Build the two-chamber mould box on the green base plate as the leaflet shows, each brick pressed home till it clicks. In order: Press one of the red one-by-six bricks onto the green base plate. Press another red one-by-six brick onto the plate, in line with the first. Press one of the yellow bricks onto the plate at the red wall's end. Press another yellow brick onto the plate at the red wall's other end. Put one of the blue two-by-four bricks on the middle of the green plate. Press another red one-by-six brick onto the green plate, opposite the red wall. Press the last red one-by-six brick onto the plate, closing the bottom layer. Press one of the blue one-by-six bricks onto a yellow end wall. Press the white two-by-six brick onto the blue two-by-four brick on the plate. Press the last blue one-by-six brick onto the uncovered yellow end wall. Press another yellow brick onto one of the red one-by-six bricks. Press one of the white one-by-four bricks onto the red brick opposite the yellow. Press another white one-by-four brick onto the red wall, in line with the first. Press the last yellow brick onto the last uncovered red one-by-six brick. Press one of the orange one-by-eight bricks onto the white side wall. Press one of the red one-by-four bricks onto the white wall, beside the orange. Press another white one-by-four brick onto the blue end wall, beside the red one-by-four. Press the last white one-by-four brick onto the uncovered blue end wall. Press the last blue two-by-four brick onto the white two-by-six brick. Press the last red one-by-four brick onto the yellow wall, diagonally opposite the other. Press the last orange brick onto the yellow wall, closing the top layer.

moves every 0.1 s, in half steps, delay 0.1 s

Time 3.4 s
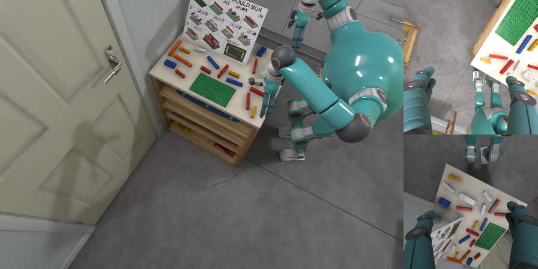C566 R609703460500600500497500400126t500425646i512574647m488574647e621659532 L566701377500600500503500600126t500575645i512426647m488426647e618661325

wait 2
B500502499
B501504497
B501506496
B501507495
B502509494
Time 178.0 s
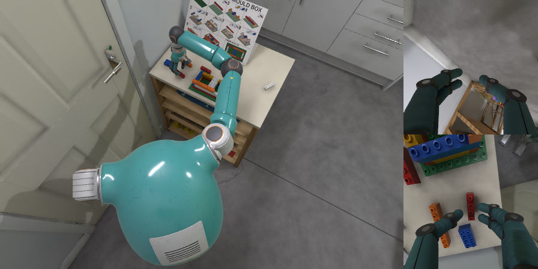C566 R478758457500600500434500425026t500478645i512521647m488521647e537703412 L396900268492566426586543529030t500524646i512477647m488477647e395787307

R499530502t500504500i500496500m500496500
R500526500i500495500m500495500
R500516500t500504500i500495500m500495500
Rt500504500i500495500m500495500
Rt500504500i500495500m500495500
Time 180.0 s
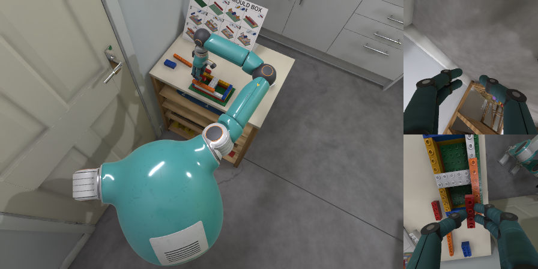C566 R510743433498600498445497417010t500486644i512513646m488513646e574690391 L396900268492566426586543529030t500524646i512477647m488477647e394787307

R580500440496492500500
R568500450497494501500t500522489
R555502459
R538504470498498499500
R525506481498498499500
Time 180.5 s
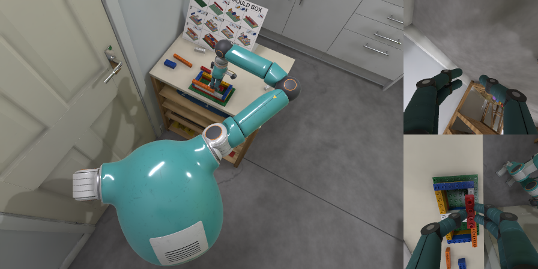C566 R528743419498600496449495414010t500486644i512513646m488513646e587683373 L396900268492566426586543529030t500524646i512477647m488477647e394787307

R513508493
R504510497
R500508500
R500506500
hold
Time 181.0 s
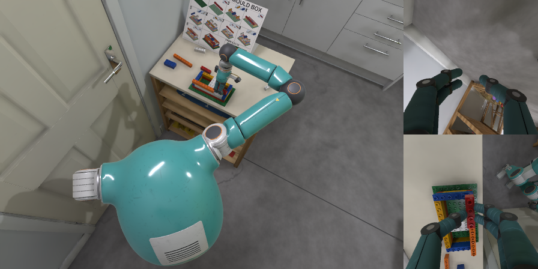C566 R531745417498600495449495414010t500486644i512513646m488513646e588683371 L396900268492566426586543529030t500524646i512477647m488477647e394787307

Rt500521490i500482492m500482492
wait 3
R498502499
R497506496
R497512496
R498518499
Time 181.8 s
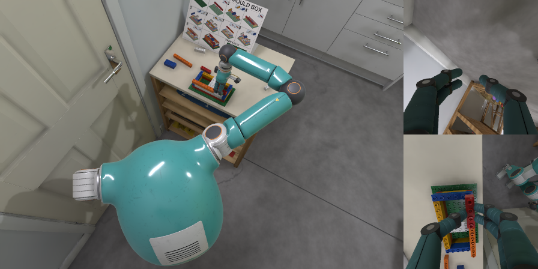C566 R530746417498600495449495414010t500486644i512513646m488513646e588683371 L396900268492566426586543529030t500524646i512477647m488477647e394787307

R497520501
R497518501
R497514501
R499512502
R499510502503500499500
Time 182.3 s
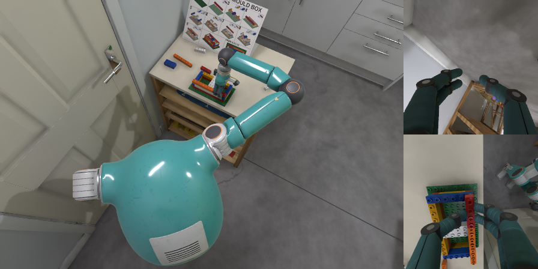C566 R530750417498600495450495414010t500486644i512513646m488513646e587684372 L396900268492566426586543529030t500524646i512477647m488477647e394787307

R500508500
R500510500500500500500
R500514500
R500516500
R500520500
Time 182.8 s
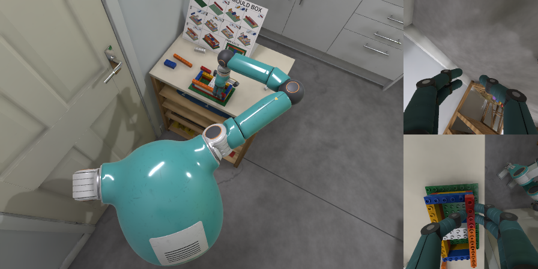C566 R530752417498600496450496414010t500486644i512512646m488513646e587684372 L396900268492566426586543529030t500524646i512477647m488477647e395787307

R500520500
R500522500t500522489
hold
R500522500t500523488i500481492m500481492
hold
Rt500524487i500480491m500480491
R500520500t500519491i500485494m500484494
R500512500t500507497i500494498m500494498
R500504500t500499500i500501500m500501500
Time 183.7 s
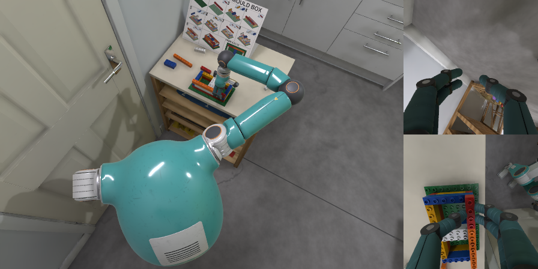C566 R530753417498600496450496414010t500486644i512513646m488513646e587684372 L396900268492566426586543529030t500524646i512477647m488477647e395787307

R500502500t500498500i500502500m500502500
R500498500t500497500i500503500m500503500
R500486500t500497500i500503500m500503500
R503474499500502500500t500496500i500504500m500504500
R518468505500510500500i500505500m500505500
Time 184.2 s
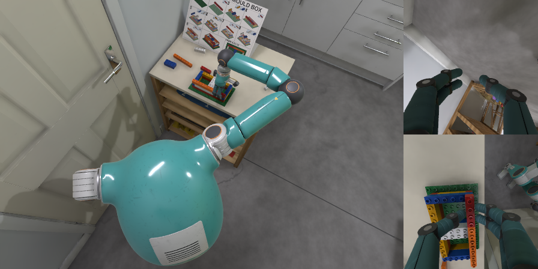C566 R530750417499600496449496414019t500481644i512517646m488517646e587683372 L396900268492566426586543529030t500524646i512477647m488477647e394787307

R537470510500522500500t500497501
R561482518500538500500t500498501
R576496523500550500500t500498501
R580506523501560498500i500501501
R578508524501566498500m500501501
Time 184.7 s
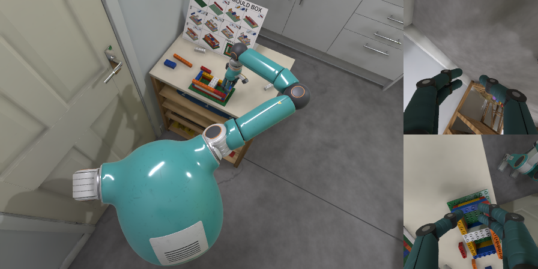C566 R546746422498600497421496439026t500478645i512521646m488521646e590679363 L396900268492566426586543529030t500524646i512477647m488477647e394787307

R578508524501570498500e507494477
R576508523501572498500e507498481
R572508521501572498500
R570508520501572498500
R570510520501570498500
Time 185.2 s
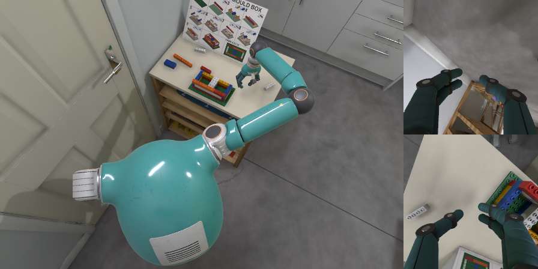C566 R566748428498600500400498502027t500478645i512521647m488522647e591678359 L396900268492566426586543529030t500524646i512477647m488477647e395787306

R572510521499572497500
R574508522498572499500
R574510522498568499500
R576512523501564498500
R573514524501560498500
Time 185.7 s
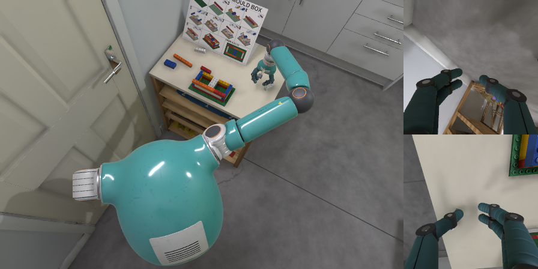C566 R587751434499600500422499562027t500478645i512521647m488522647e591679361 L396900268492566426586543529030t500524646i512477647m488477647e395787306

R566516520498548499500
R554518517498536499500
R537520510501524498500
R520520506501512498500
R508514502501504498500
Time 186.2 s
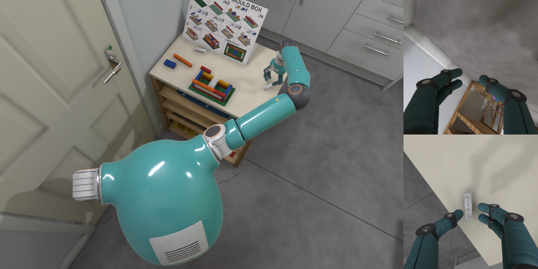C566 R599756438500600500445500583027t500478645i512521647m488522647e590682366 L396900268492566426586543529030t500524646i512477647m488477647e395787306

R504510502
R500506500500500500500
R500504500
hold
hold
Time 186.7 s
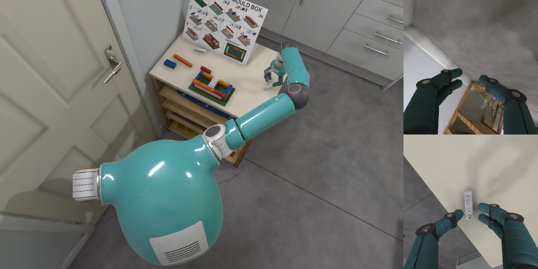C566 R600757438500600500445500584027t500478645i512521647m488522647e590682366 L396900268492566426586543529030t500524646i512477647m488477647e395787306

hold
R498504495
R497510489
R497520492
R499526497t500503501i500495500m500495500
R500524500t500504501m500494500
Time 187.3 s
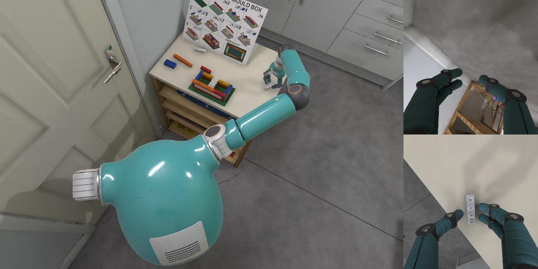C566 R599760436500600500445500584027t500478645i512521647m488522647e590682365 L396900268492566426586543529030t500524646i512477647m488477647e395787306

R500514500t500505500i500494499m500494499
R500506500t500506500i500494500m500494500
Rt500504499i500497499m500497499
R500502500t500514494i500490496m500489496
R500500500t500522488i500483492m500482492
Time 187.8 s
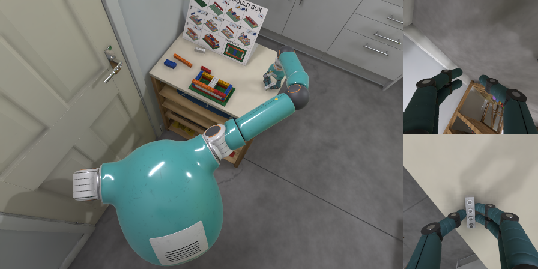C566 R599763436500600500445500584013t500484646i512514646m488514647e590682366 L396900268492566426586543529030t500524646i512477647m488477647e395787306

R500488500t500524487i500481492m500481491
R498470499500498500500t500524488i500481492m500480491
R492452498500496500500t500525487i500479491m500479490
R480438494500492500500t500525486i500479490m500478490
R452434489502486501500
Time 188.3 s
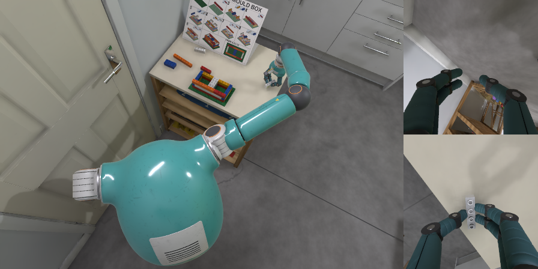C566 R597754436500600500442500582009t500487644i512513646m488513646e590680363 L396900268492566426586543529030t500524646i512477647m488477647e395787306

R424438481502480501500m500479490e506484471
R404456478502476501500e506492476
R393474477501474503500
R387486476501472503500
R386492473501472503500t500524487
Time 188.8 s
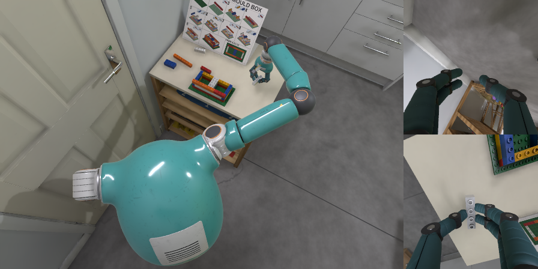C566 R571743430499600502426498567009t500487644i512513646m488513646e591677358 L396900268492566426586543529030t500524646i512477647m488477647e394787307

R388496474501476503500
R393496477501478503500
R409498480499482502500
R425500484499488502500
R446502488501492503500
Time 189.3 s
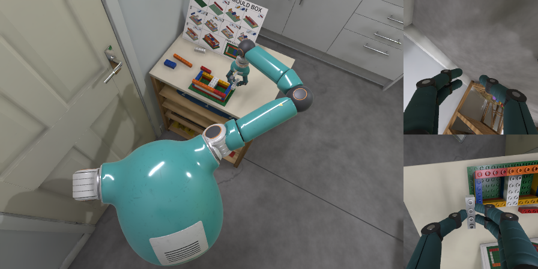C566 R545743424497600502415496552009t500487644i512513646m488513646e590679363 L396900268492566426586543529030t500524646i512477647m488477647e394787307

R464504491
R484508496499498502500
R496510500
R501508503
R500506500
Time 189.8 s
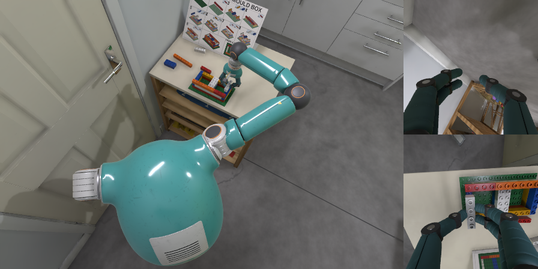C566 R540744423496600502413496550009t500487644i512513646m488513646e590679365 L396900268492566426586543529030t500524646i512477647m488477647e394787307

hold
hold
R502500501
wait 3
R500504500
R500508500499500502500
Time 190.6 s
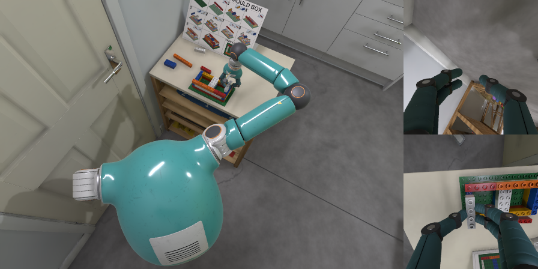C566 R540745423496600502414495550009t500487644i512513646m488513646e590680365 L396900268492566426586543529030t500524646i512477647m488477647e394787307

R500514500
R500518500
R498520499
R497518496
R497514496
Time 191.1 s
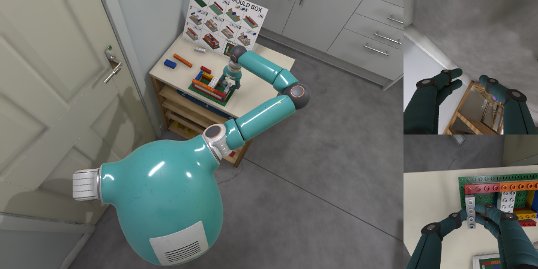C566 R540750423495600502414495550009t500487644i512513646m488513646e590680365 L396900268492566426586543529030t500524646i512477647m488477647e394787307

R499512497
R500510500
R500508500
R500510500
R500512500
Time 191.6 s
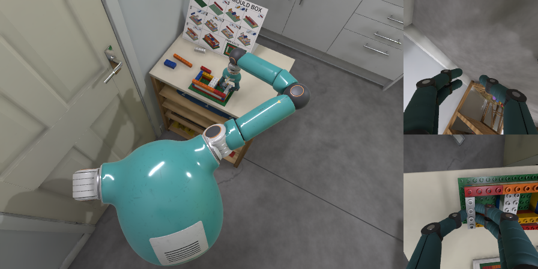C566 R540752422495600502414495550009t500487644i512513646m488513646e590680365 L396900268492566426586543529030t500524646i512477647m488477647e394787307

R500516500
R500520500
R500520500i500479490m500478489
R500522500
Rt500527485m500478490
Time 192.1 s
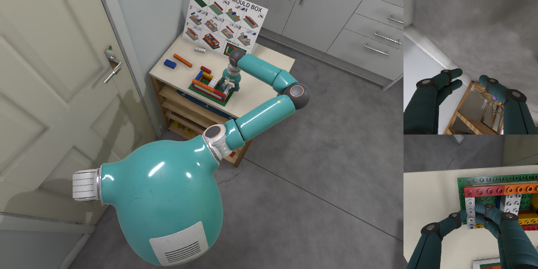C566 R540753422495600503414494550009t500487644i512513645m488513645e590680365 L396900268492567426586543529030t500524646i512477647m488477647e394787307

Rt500528484i500478490m500478490
hold
Rm500477489
Rt500522489i500483493m500482493
R500512500t500508497i500494498m500494498
R500502500t500499500i500501500m500501500
R500502500t500498500i500502500m500502500
R500500500t500497500i500503500m500503500
R500488500
R501476503t500497500i500502500m500502500
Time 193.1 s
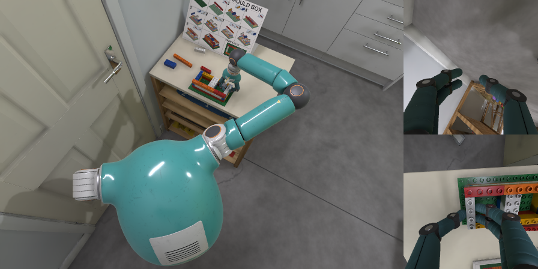C566 R540753422495600502414495550016t500483644i512516645m488516646e590680365 L396900268492566426586543529030t500524646i512477647m488477647e394787307

R501468512500508500500i500503500m500504500
R502466521500518500500t500497501i500504501
R506476541502534501500t500497501m500504501
R507488556501550503500t500497501i500503501
R507498560501558503500
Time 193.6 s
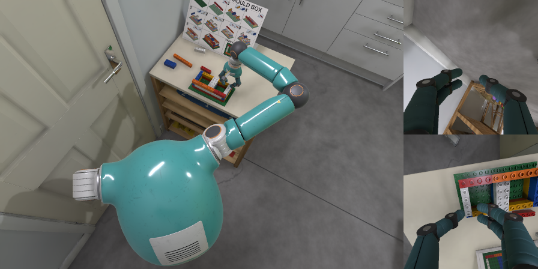C566 R541745429495600504425494566024t500479645i512520646m488520646e588682369 L396900268492566426586543529030t500524646i512477647m488477647e394787307

R508500558504560502500
R508502554504556502500
R508502551502546501500
R505502543502534501500
R503502533503522499500e488504519
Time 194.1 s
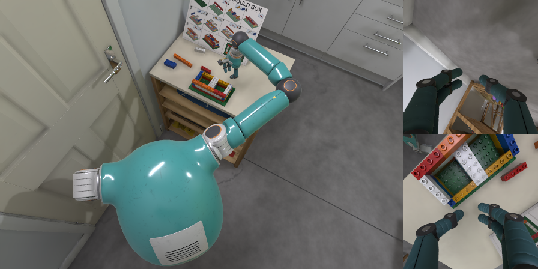C566 R543745444496600507465492593026t500478645i512521646m488521647e585688378 L396900268492566426586543529030t500524646i512477647m488477647e394787307

R503500517503512499500
R501500507
R502502501500500500500
hold
B501500501
